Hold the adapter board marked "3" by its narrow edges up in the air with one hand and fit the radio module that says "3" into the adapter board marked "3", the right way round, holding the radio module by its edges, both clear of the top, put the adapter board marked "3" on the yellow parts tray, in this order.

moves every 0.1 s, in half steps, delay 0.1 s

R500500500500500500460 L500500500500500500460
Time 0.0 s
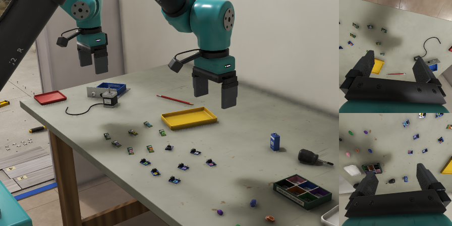C522 R520616541500600500443500582094 L438618625500600500444500583094

R497502503500496500460 L500500500496498499460
R492506510500488500460 L501500503488496498460
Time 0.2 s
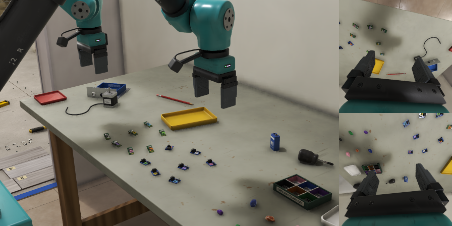C522 R520616541500600500443499582085 L438618625500600500444500583086

R488510515500482500460 L503500503484494497460
R488512517500480500464 L503500503482494496463
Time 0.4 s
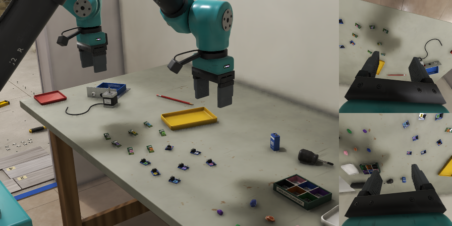C522 R519617542500600500439499579067 L438618626501600495443505582068

R484514520500476500500 L506498502480494495500
R481516525500470500500 L505498504479492495500
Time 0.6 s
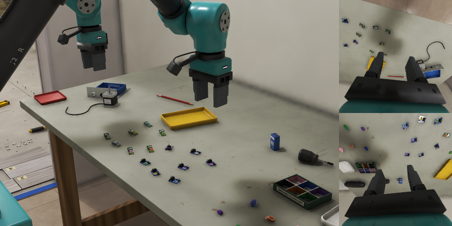C522 R518618544500600500433500574049 L438618626503599488441511580050

R477518528500466500500 L504498506475490493500
R477520530500464500500 L504500506469490493500
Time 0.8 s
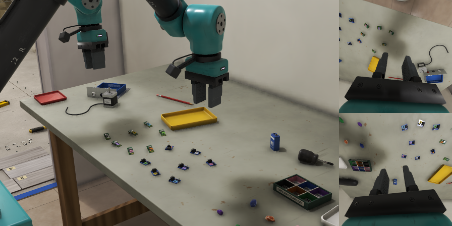C522 R515620547500600500424500565036 L439618626506598480439519577036

R477520530500464500500 L507500505467490492500
R477522530500462500500 L509498505467488492500
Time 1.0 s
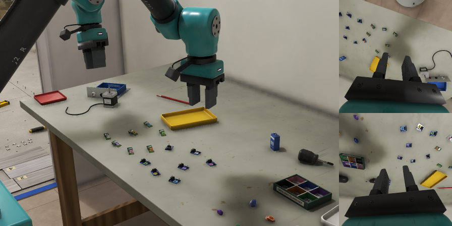C522 R513622550500600500416500554036 L439618627509594468437530571036

R475522529500462500500 L506496506465488492500
R475520529500464500500 L506496506465490492500
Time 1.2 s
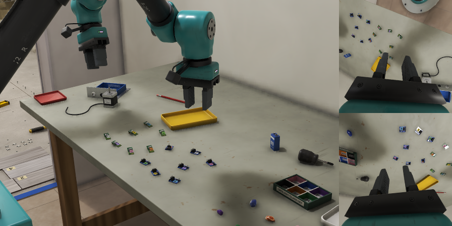C522 R510624553500600500409500542036 L440617627514589457434540564036

R474520531500462500500 L508496507465488492500
R477520530500462500500 L508496507467488492500
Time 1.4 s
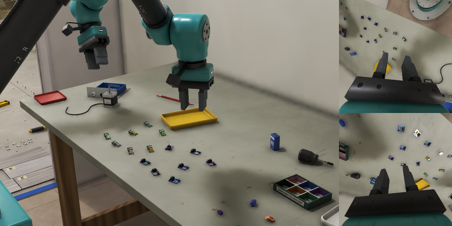C522 R507627557500600500404500528036 L441617628518582446434551555036

R477520530500464500500 L506496508467488492500
R477522530500464500500 L506494506465488492500
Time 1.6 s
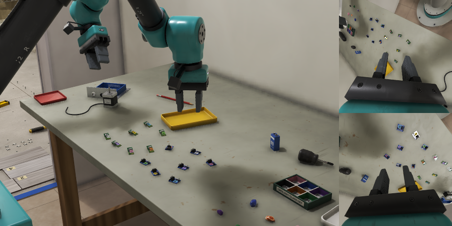C522 R505629560500600500401500514036 L442616629523574437433559545036

R477520530500464500500 L508494507467490492500
R474520531502462501500 L507496509465490492500
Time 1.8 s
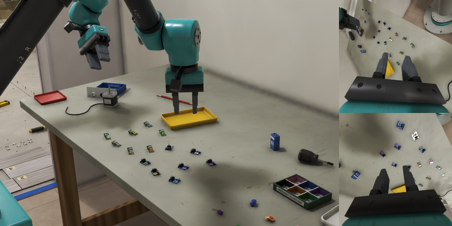C522 R502631563500600500400500501036 L442616629528565430433566534036

R475520529502462501500 L507494509465488492500
R477520530500464500500 L507494511467488492500
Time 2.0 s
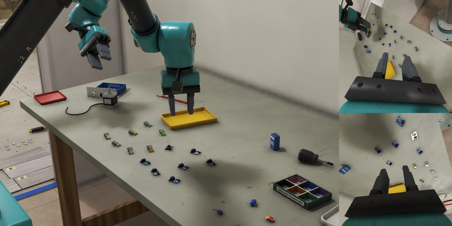C522 R499633566500600500401500486036 L443615630533555423434571523036

R476520532500462500500 L507494511465488492500
R477522530500464500500 L507494511465488492500
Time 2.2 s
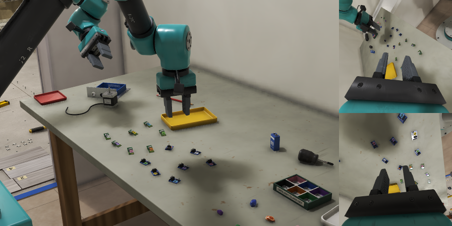C522 R497635570500600500404500473036 L444615632538544418435575510036

R477522530500464500500 L507494511465488492500
R474520531500462500500 L507494511467488492500
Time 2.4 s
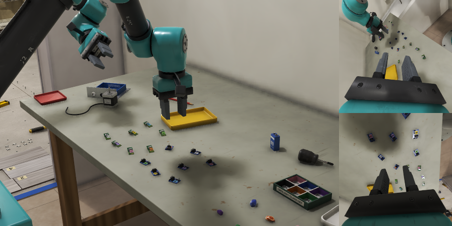C522 R494638573500600500409500460036 L445614633542531415437578497036

R477520530500462500500 L507494511467488491500
R477520530500462500500 L507494511465488490500
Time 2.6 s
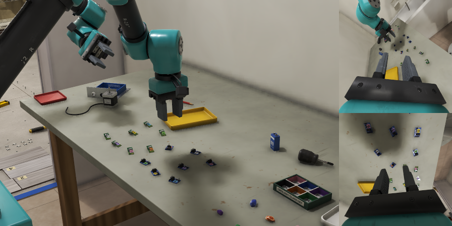C522 R492640576500600500415500447036 L446613634547520414440578485036

R477520530500464500500 L506494513465488492500
R475520529500464500500 L506492513467488492500
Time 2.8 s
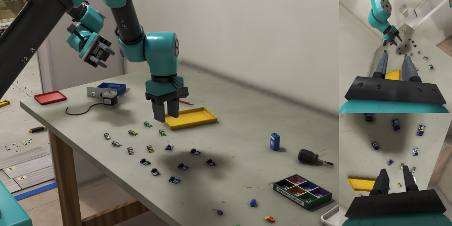C522 R489642580500600500424500435036 L446612635551507414443578472036

R475522529500462500500 L505492515465488492500
R474524531500462500500 L508494513465488492500
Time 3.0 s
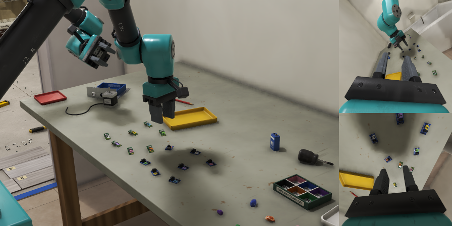C522 R486644583500600500433500425036 L447611637555495417447575460036

R476524532500462500500 L506496513467490492500
R477526530500464500500 L504496512473490493500
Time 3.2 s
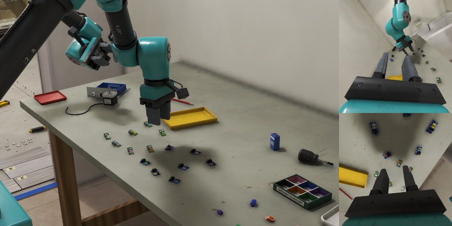C522 R484647586500600500445500417036 L448611638558482421451570449036

R477532530500464500500 L505496510477492494500
R477542528500464500500 L504496508480494495500
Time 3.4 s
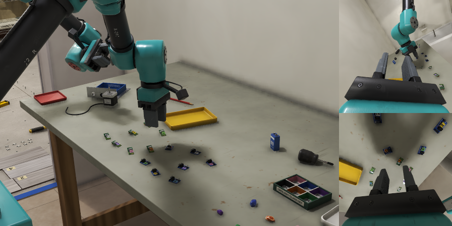C522 R481650589500600500457500410036 L448610639560473425455566440036

R482550521502474501500 L502498507482494496500
R492550510502488501500 L501498509482494496500
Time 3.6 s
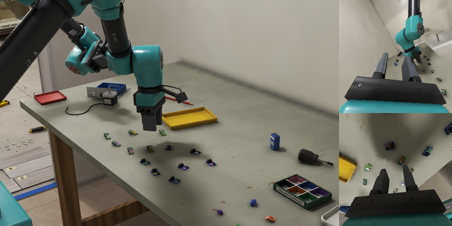C522 R479655592500600500469500405036 L449610640561467428457562435036

R499538502 L502498507486496497500
R500518500
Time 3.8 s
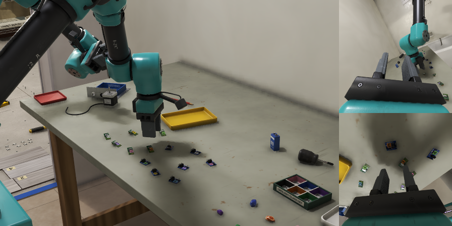C522 R478660593500600500472500404036 L449610641562462432459559430036

hold
hold
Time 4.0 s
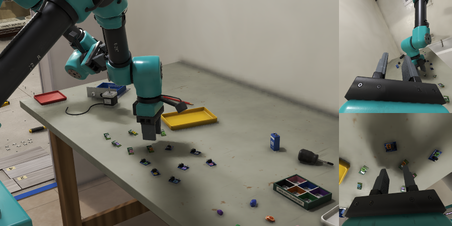C522 R478662593500600500472500404036 L449610641562461432459558429036

hold
R507504498502500507500
R514508496504500514500
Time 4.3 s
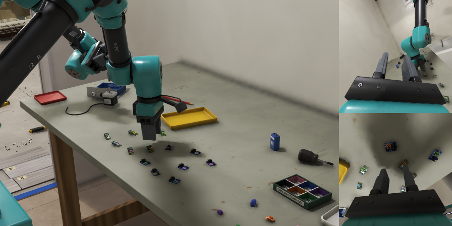C522 R478662593499600500472500404036 L449610641562461432459558429036

R521512495507502524500
R524514493509502529500
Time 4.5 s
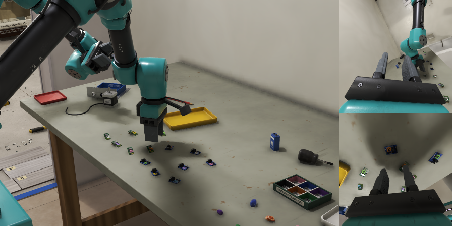C522 R480663593493600502472500404036 L449610641562461432459558429036

R523518495508500526500
R516520497505500521500
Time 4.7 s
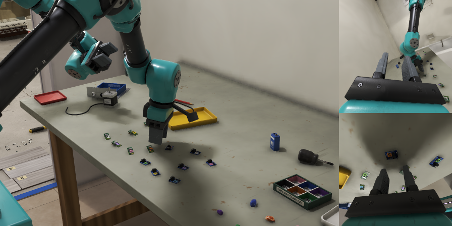C522 R483664592482598506471500404036 L449610641562461432459558429036

R507522498502500511500
R503522497
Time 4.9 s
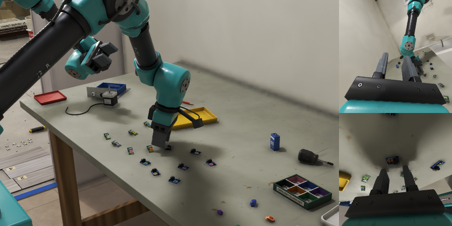C522 R484667592476597507471500404036 L449610641562461432459558429036

R500516500
hold
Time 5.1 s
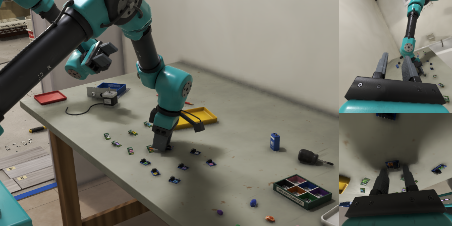C522 R484669591475597507471500404036 L449610641562461432459558429036

hold
hold
R500500500500500500486
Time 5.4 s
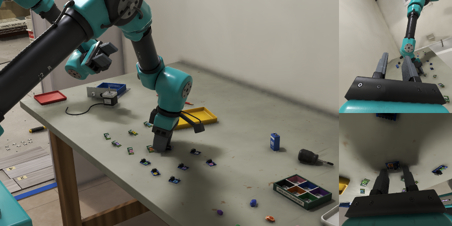C522 R484669592475597507471500404036 L449610641562461432459558429036

hold
hold
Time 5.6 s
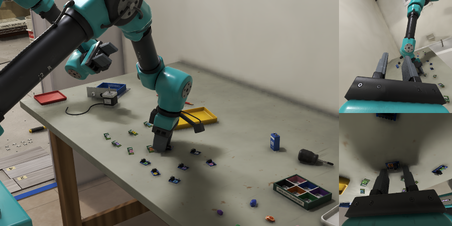C522 R484669592475597507471500404035 L449610641562461432459558429036

hold
hold
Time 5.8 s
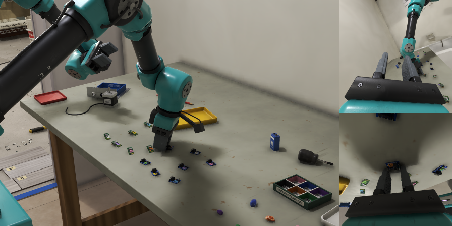C522 R484669592475597507471500404025 L449610641562461432459558429036

hold
R500478500 L503498499
R499458502497504503500
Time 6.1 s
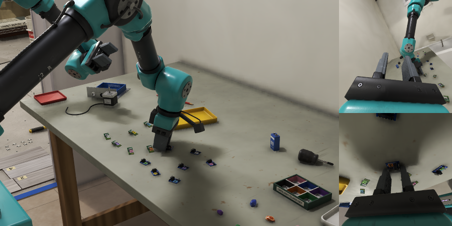C522 R484669592475597507471500404025 L449610641562461432459558429036

R500452506492514510500 L503498499
R498458512488522517500 L504500499
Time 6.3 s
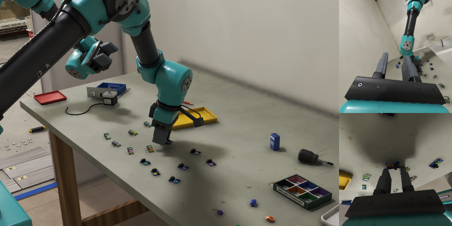C522 R484663592474596506469498405025 L449610641562461432459558429036

R497468516484526520500 L504498499
R497474516484528520500
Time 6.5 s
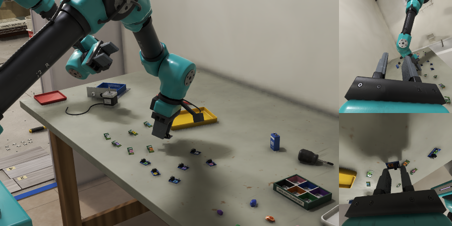C522 R484659593468595504461491409025 L450609641562461432459558429036

R497476516484528520500 L504498499
R497476516484528522500 L504498499
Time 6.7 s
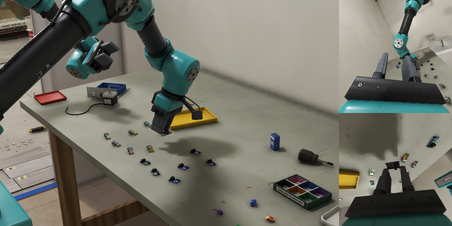C522 R484656595461592503452483414025 L450609641562461432459558429036

R497478516484528522500 L504498499
R497476516484528520500 L504498499
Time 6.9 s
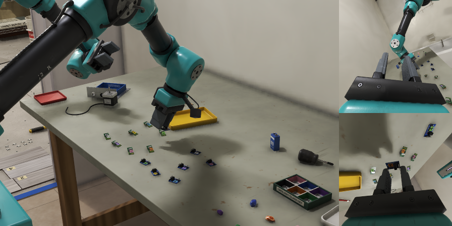C522 R483654597454589501445473421025 L450609641562461432459558429036

R497476516484526520500 L506498500
R497476516484526520500 L508496501
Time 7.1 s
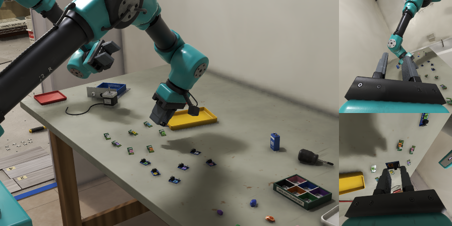C522 R483651599448585501439464429025 L451609641562461432459558429036

R497476516484528520500 L509496499
R496474518484528520500 L510496497
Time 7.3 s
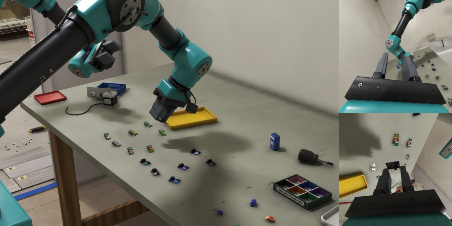C522 R482648600442581502436456438025 L452608641562461432459558429036

R496476518484528520500 L509496499
R498476518484528520500 L511496500
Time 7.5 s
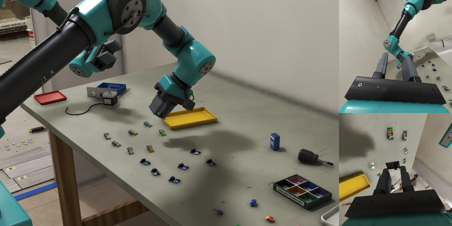C522 R482646602436577504433447447025 L453608640562461432459558429036

R498476516484528522500 L511494500
R498474516484528522500 L511494500
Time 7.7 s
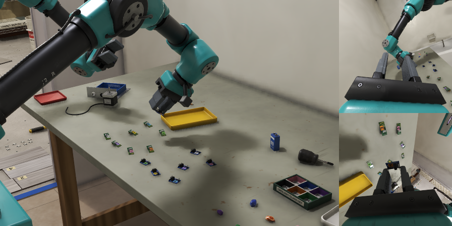C522 R482643604431572506432439458025 L454607640562461432459558429036

R498474518484528520500 L511494500
R497476520484528520500 L513494498
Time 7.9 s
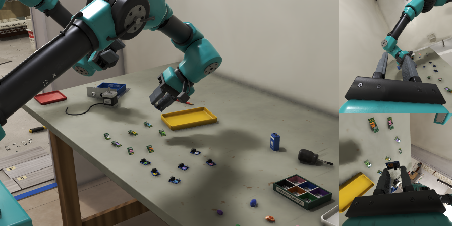C522 R481640606427567509434432469025 L455607640562461432459558429036

R496476518484526520500 L511494498
R498476518484526520500 L511496498
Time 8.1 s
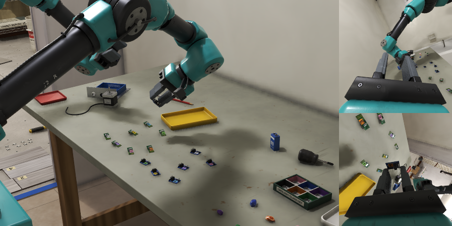C522 R481637608423562513436425480025 L457606640562461432459558429036

R500474519484528520500 L511496500
R500476519484528520500 L511494500
